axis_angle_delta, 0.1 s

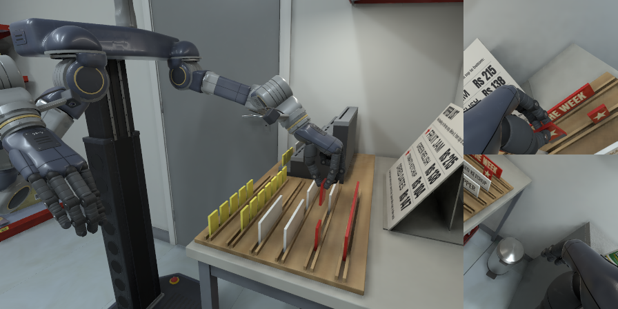R 320 -423 175, 0 0 -100, 100 0 0, 96, tips 15 -12 123, 21 106 124, 4 106 125, -13 107 122, -28 104 102. L 639 -34 130, 8 0 -100, -100 1 -8, 2, tips 14 -37 124, 24 -53 126, 6 -55 125, -10 -40 61, -21 -40 55. Base. Camera 729 -638 378, -46 84 -29, 88 47 -3

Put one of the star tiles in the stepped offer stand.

right position: 0.0 0.0 0.0; rotation: -1.00 -0.03 0.01 0.1
left position: -2.6 4.2 1.5; rotation: 0.20 0.98 0.08 0.3; gripper: 0.0; thumb: 0.1 -1.1 -0.4; index: -0.2 0.6 -0.2; middle: 0.0 0.5 -0.2; ring: 0.0 0.0 -0.3; little: 0.0 0.0 -0.2
base: 0.0 0.0 0.0
